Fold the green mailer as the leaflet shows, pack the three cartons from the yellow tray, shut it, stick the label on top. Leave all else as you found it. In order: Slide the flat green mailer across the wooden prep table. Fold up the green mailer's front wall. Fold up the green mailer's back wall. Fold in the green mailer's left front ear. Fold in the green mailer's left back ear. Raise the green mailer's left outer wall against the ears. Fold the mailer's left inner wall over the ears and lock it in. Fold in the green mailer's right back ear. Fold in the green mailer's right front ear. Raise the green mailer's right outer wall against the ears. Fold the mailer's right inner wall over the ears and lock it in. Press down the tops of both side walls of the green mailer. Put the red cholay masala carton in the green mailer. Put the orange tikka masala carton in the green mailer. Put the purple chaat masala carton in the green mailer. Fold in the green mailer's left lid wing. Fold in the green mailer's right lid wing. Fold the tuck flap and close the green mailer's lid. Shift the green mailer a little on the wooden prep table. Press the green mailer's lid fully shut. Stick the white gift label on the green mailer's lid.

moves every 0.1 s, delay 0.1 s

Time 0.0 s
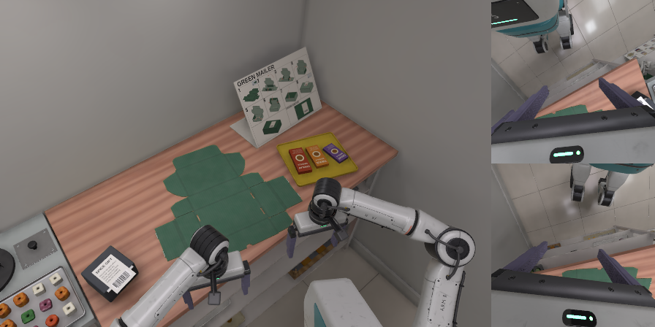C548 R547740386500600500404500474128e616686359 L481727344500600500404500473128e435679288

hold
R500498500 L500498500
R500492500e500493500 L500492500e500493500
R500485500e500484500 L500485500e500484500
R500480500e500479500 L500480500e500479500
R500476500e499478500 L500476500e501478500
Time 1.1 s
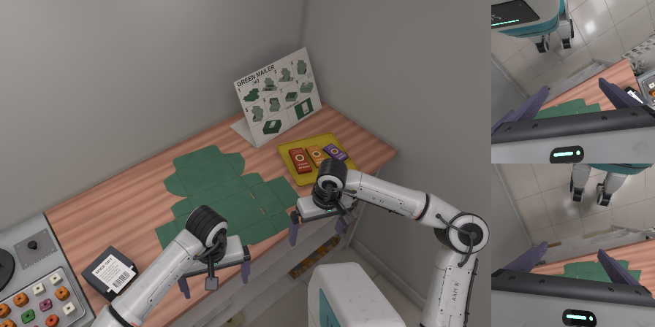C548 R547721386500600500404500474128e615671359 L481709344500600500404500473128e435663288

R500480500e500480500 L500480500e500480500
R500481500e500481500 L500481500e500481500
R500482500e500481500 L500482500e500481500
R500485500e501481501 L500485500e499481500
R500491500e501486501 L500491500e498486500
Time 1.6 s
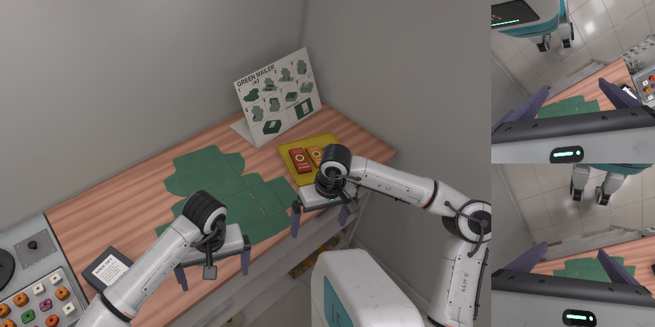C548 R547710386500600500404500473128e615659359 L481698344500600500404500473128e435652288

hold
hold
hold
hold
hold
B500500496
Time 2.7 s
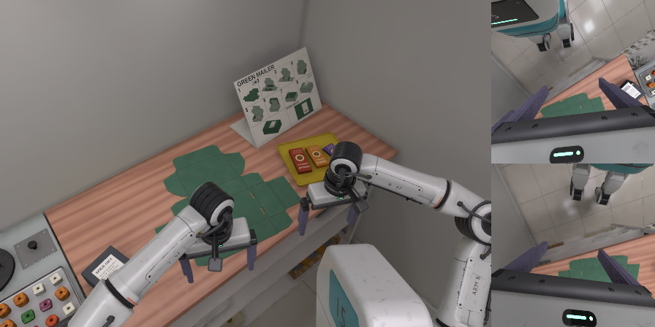C548 R552709385500600500402500478128e621656355 L484696347500600500402500478128e436648295

B500500447
L501500500 B500500440
B500500435
B500500430
B500500427
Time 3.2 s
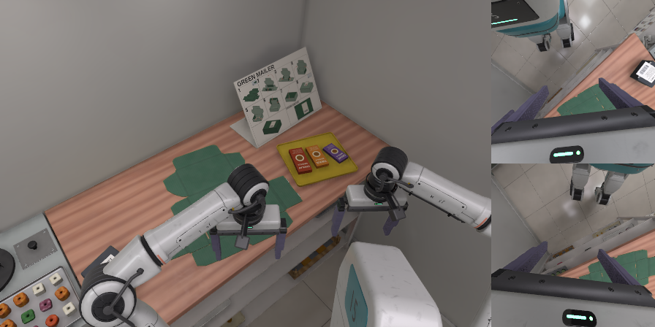C548 R577709381500600500400500501128e636656336 L502696359500600500400500501128e442648317

B500500424
B500500422
L501499500 B500500421
B500500421
L500500500 B500500423
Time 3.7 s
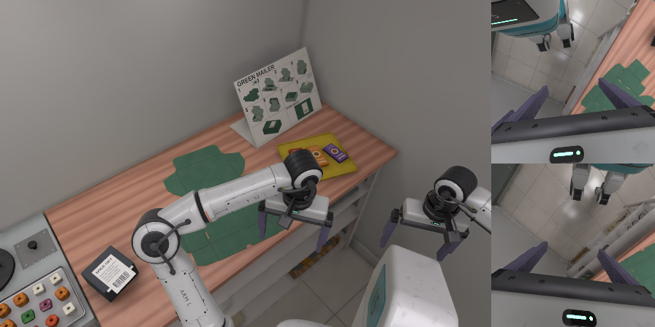C548 R607709366500600500405500530128e650656306 L529696368500600500405500530128e459648346

B500500425
B500500429
B500500433
B500500438
B500500444
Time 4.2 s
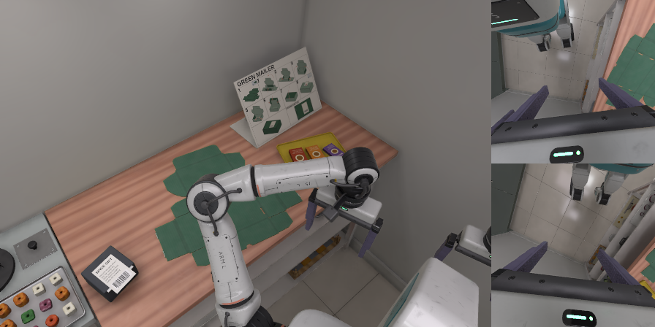C548 R630709345500600500417500556128e654656275 L555696368500600500417500556128e483648367

B500500451
B500500459
B500500467
L499500501 B500500475
B500500484
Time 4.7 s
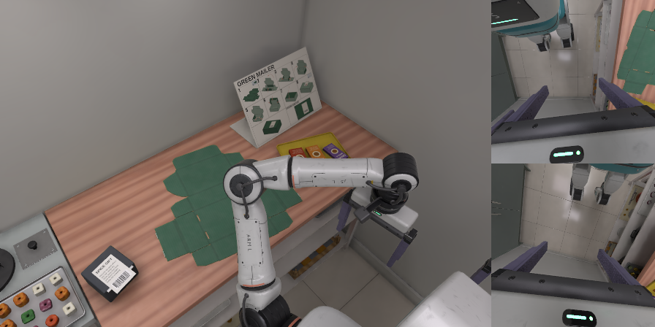C548 R641709328500600500429500570128e652656255 L572696365500600500429500570128e500648376

R499500501 L499500500 B500500493
L499500500 B505500499
B514500501
B526500501
B537500500
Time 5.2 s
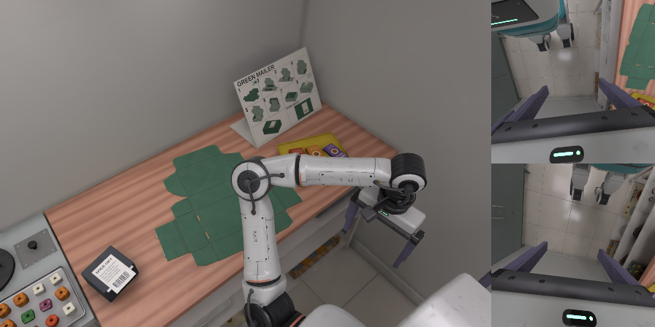C548 R643709327500600500431500572128e653656254 L575696365500600500431500572128e504648379

B547500500
B554500500
B559500500
B562500500
B563500500
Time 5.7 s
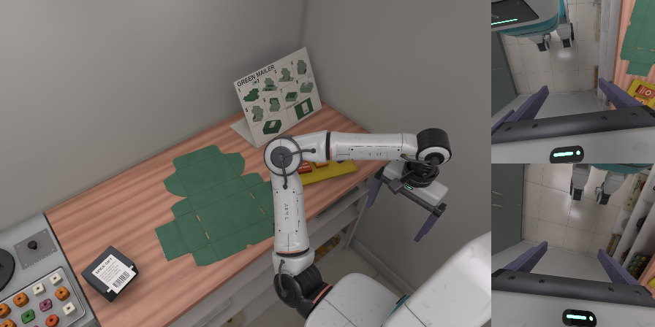C548 R663709346500600500431500572128e673656273 L595696384500600500431500572128e524648398

B562500500
B559500500
B553500500
B545500500
B536500500
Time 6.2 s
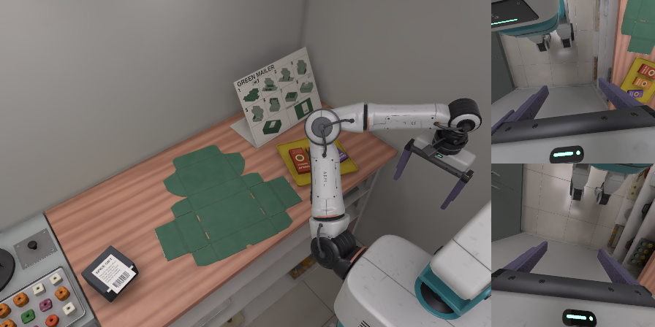C548 R688709369500600500431500572128e697656296 L620697408500600500431500572128e548648421

R499499499 B526500500
B515500500
B505500501
B500500505
B500500511
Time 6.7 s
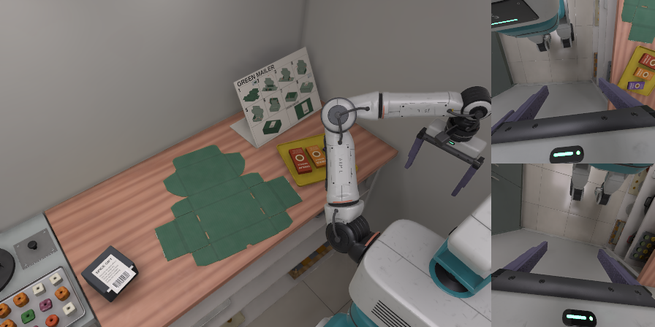C548 R697709378500600500431500572128e706656305 L629697417500600500431500572128e557648430

B503500518
B504500524
R500500501 B505500530
B506500536
L499500500 B507500542
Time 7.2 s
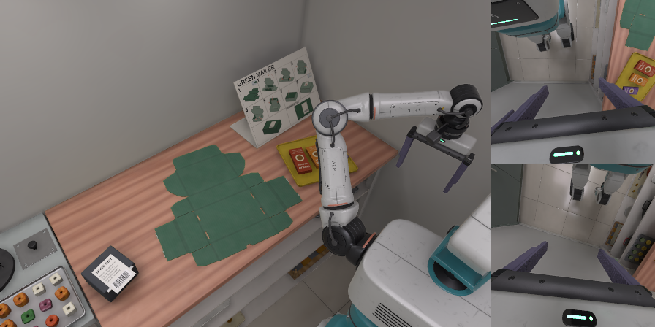C548 R694709385500600500426500567128e708656314 L623696419500600500426500567128e550648427

B507500548
B508501553
R499500500 B508501558
B509500562
B510500566
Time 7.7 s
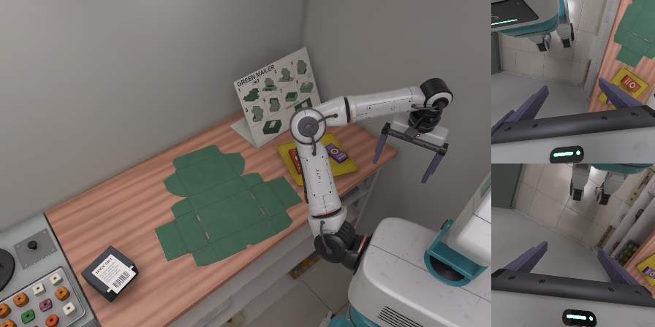C548 R683709407500600500414500551128e712656339 L607696425500600500414500551128e534648419

L500500500 B510501570
R500500501 B511501573
B511501576
B511501578
B512501580
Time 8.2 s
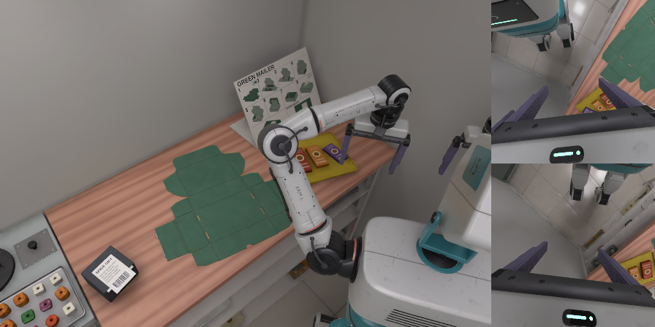C548 R661709432500600500403500525128e708656375 L583696429500600500403500525128e515648403

B512501581
R499500500 B512501582
B512501582
B512501581
B511501580
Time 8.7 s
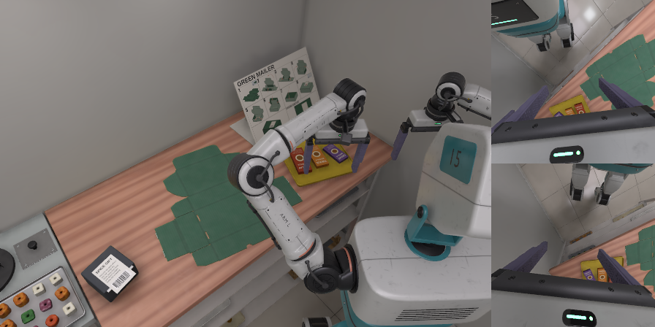C548 R629709452500600500400500494128e691656412 L556696424500600500400500493128e500648379

B511500580
B511500578
B511501575
B511501572
R500500500 B510501569
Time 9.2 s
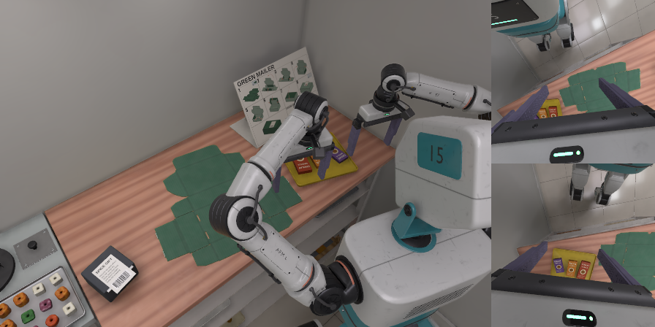C548 R594709460500600500407500464128e665656441 L533696412500600500407500463128e493648351

B510501566
B509500562
B508500557
B507500551
B507500546
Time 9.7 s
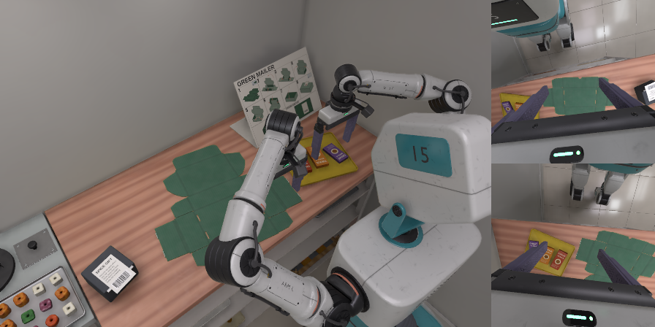C548 R565709460500600500419500441128e638656459 L517696397500600500419500441128e494648328

B506500541
B505501536
R501500500 B505501529
B504500523
L500500501 B502499517
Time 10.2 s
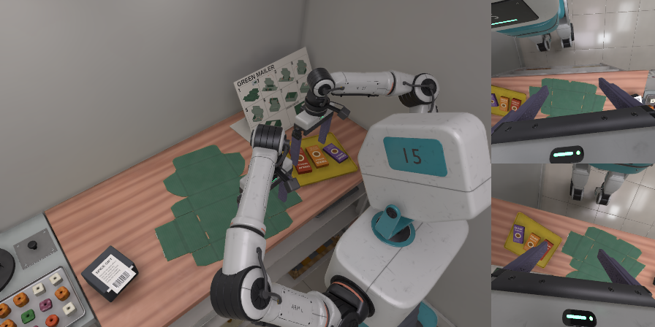C548 R547709455500600500429500430128e620656466 L510696386500600500429500430128e497648315

R501500501 L501500501 B501500510
hold
hold
hold
hold
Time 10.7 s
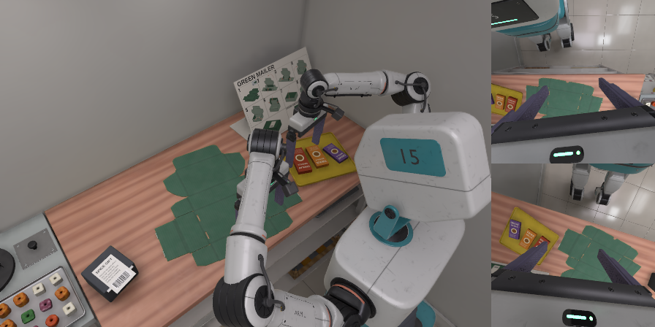C548 R544709454500600500431500427128e616656467 L508697384500600500431500427128e498648312

hold
hold
R498505503499504501460 L500500500500500500460
R495510507497510502460 L500500500500500500460
R490518512495517504460 L500500500500500500460
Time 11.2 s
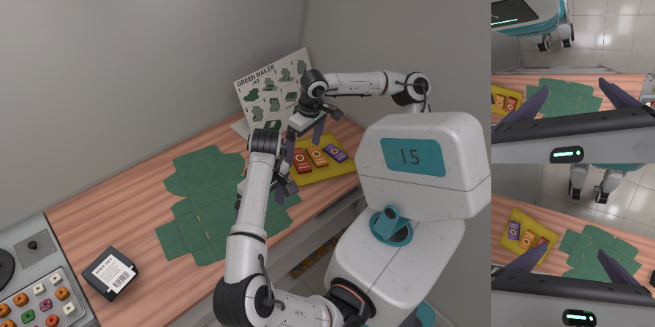C548 R543711455499600499428498431128e617656468 L508696384500600500431500427128e498648312

R486525516494522506500 L500500500500500500460
R485528517493525507460 L500500500500500500460
R485529518493526507460e510512511 L500500500500500500460
R484529519493526507460e509511509 L500500500500500500468
R484528519493527507460
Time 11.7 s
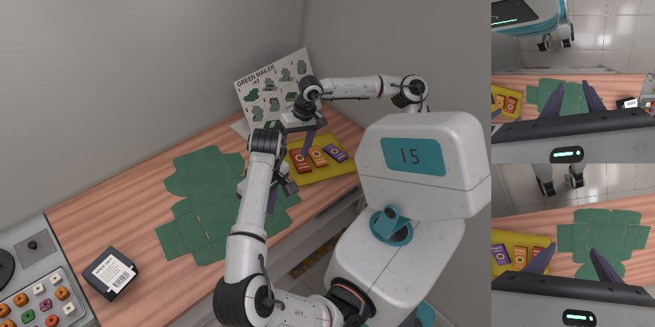C548 R535725464485598490406483470086e620663474 L508696384500600500431500427036e498648312

R484528520493527507464
R484528520493526507500
R484528520493526507500
R484527521493526507500
R485527520493526507500e504509505
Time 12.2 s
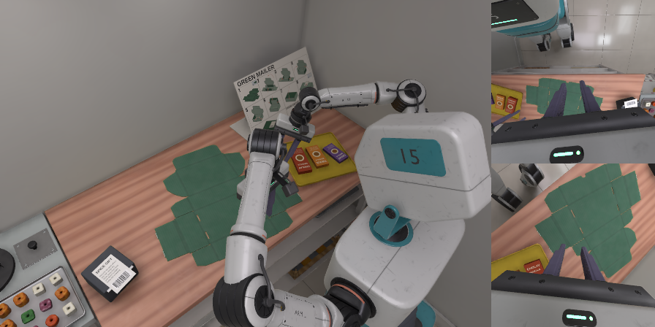C548 R526741475467594488407470523040e623671479 L508696384500600500431500427034e498648312

R486526519494525507500
R489519515496519505500
R493512510497512503500e502512505
R497506505
R499501502500501501500
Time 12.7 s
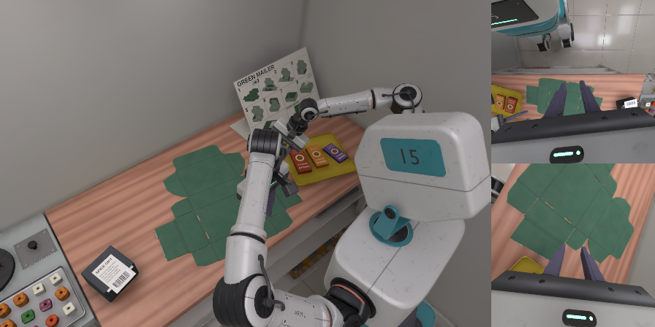C548 R520752483455589493425467557040e624677482 L508697384500600500431500427034e498648312

hold
L500500500
hold
L501501501
L503502502500498498500
L505503504501496496500
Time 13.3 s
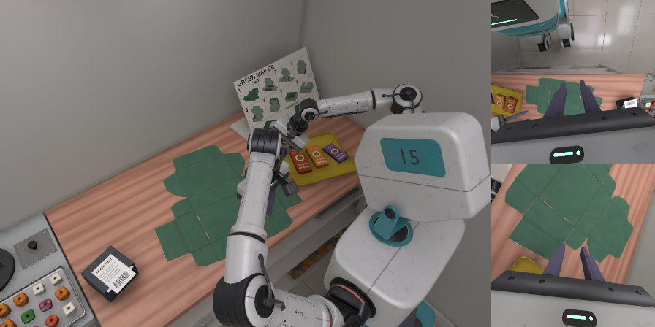C548 R520752483455589494425466557040e624677482 L509697384500600500431500427034e498648312

L508505506501495494500
L511506508501493491500
L514507511501491489500e489508506
L516507512500489487500e487510507
L519507514500487484500e488511506
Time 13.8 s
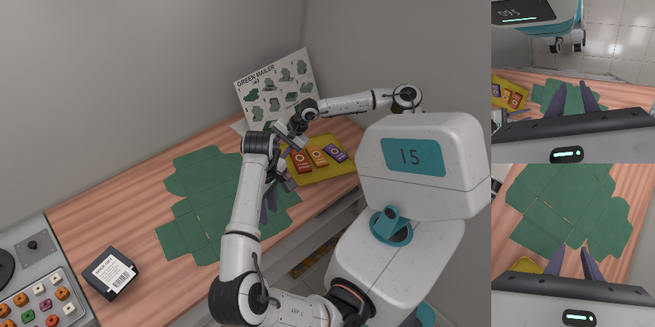C548 R520752483455589494425466557040e624677482 L514699388514599503441510420034e495651314

L522506516499484482500e488512506
L523504517497482480500e486514507
L524502518496480478500e485516507
L524499520494478476500e484519507
L524496522491477473500e484521508
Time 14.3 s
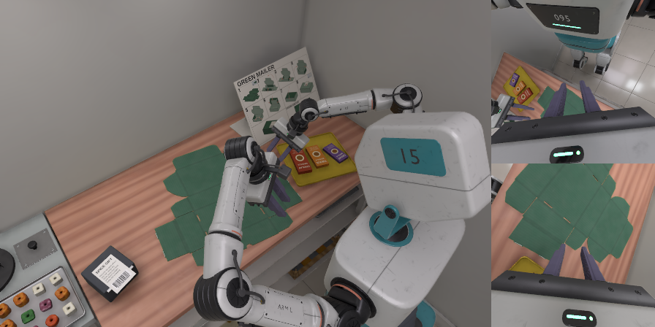C548 R520752483455589494425466557040e624677482 L526702398546588509476522405034e488658318

L522492524488475471500e484522507
L518488526485474469500e484524506
L513485528481474466500e484527506
L506484531478473464500e485529505
L499483534474473462500e486530503
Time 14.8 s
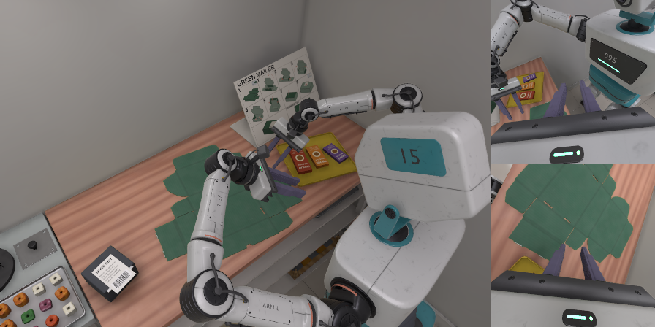C548 R520752483455589494425466557040e624677482 L537697412581554521530493405034e479670323

L490483535471475460500e487532503
L480485537468476458500e488534501
L470489539466477455500e489536499
L460496540464478452500e491535497
L449504541463480448500e493536496
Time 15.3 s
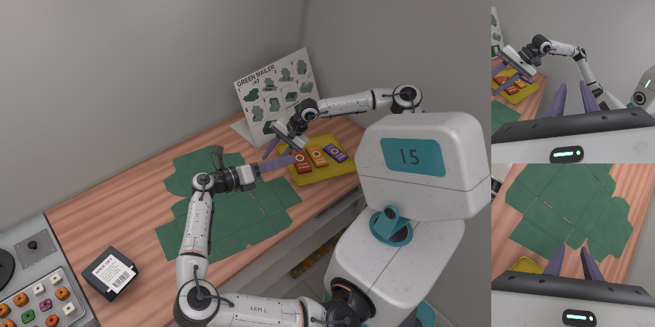C548 R520752483455589494425466557040e624677482 L529689432588503548530419450034e472688324

L437511544462480444500e495536495
L423519548463478440500e497536496
Re500503500 L417525547468477442500e499534499
L422526541475477450500
R500500500 L431522533480478461500
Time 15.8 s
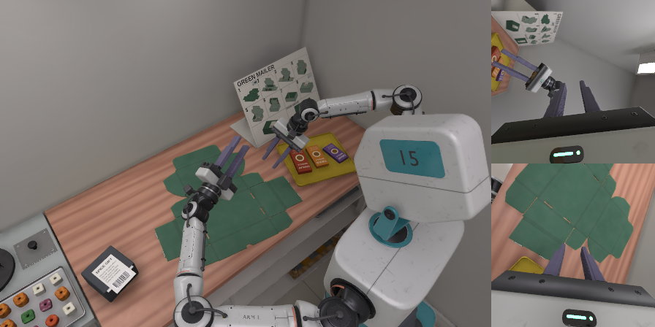C548 R520752483455589494425466556040e624678482 L491697457543474587437423508034e470708324

L440518526483479470500
L447513520486480477500
L453510513487482481500
L457509507487484484500
L459509501488486485500
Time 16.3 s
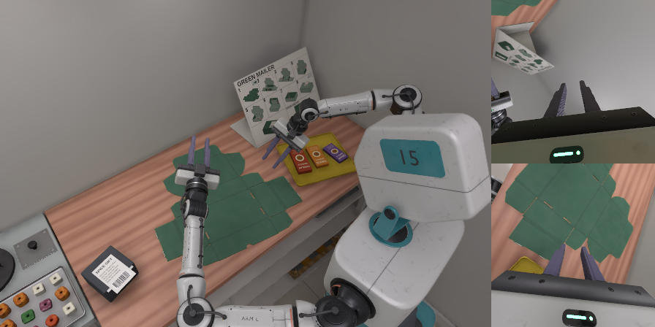C548 R520752483455589494425466557040e624678482 L460707469498490599405469495034e470718328

L461511496488486486500e503510511
L464514491488487486500e504514512
L468518486488489485500e505516509
L473521482488491485500e504513509
L478523479488492484500e504512507
